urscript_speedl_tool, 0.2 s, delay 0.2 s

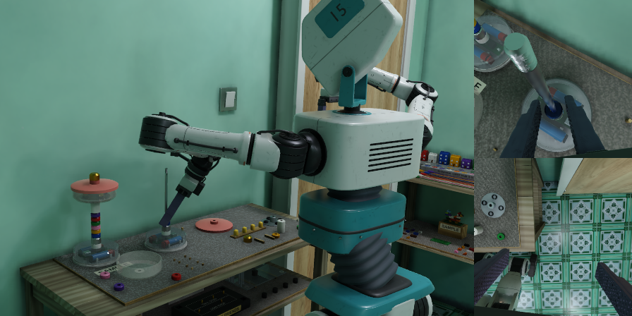R 357 305 1845, 0 100 0, 81 0 59, 128. L -199 531 1526, -50 87 3, 7 0 100, 36. Base. Camera 621, 1 21 98, 100 -3 0

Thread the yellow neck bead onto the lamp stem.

speedl(in_tool([0.000, 0.000, 0.000, 0.00, 0.00, 0.00]), a=5) # right
rq_move(0) # right
speedl(in_tool([-0.144, 0.060, -0.121, -0.43, 0.00, 0.73]), a=5) # left
rq_move(183) # left
set_base([0.000, 0.000, 0.00])
